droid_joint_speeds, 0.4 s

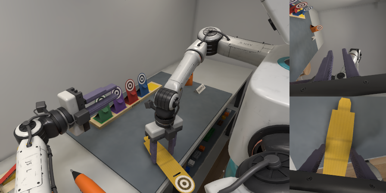R joints 97 5 -113 100 -87 66 114, 360 29 837, 0 0 -100, -35 -94 0, 69. L joints 59 50 -58 80 -21 67 4, 520 109 1099, 0 -100 1, 0 1 100, 26. Torso joints 362. Base. Camera 102 443 1412, 54 -65 -53, -77 -64 -1

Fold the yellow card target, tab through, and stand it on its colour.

[0.28, 0.24, 0.27, -0.05, 0.34, 0.31, -0.55, 0.51, 0.00, 0.00, 0.00, 0.00, 0.00, 0.00, 0.00, 0.79, 0.000, 0.000, 0.000, 0.000]
